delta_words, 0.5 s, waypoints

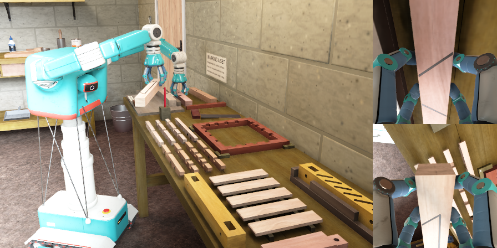R -138 310 1530, 4 100 -2, 60 -4 -80, 51, tips 0 -32 122, 32 0 122, 0 33 122, -32 0 122. L -46 479 2009, 0 100 0, 47 0 88, 51, tips 0 32 122, 33 0 122, 0 -33 122, -32 0 122. Base. Camera 508, 0 31 95, 100 2 0

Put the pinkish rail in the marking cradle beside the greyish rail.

R left 1 up 1 tipnear 1 close 15t500526489i461497479m501459473r540498472 L left 25 up 118 near 18 cw 27 close 15t500471485i460500476m500540477r540500477 B500500500
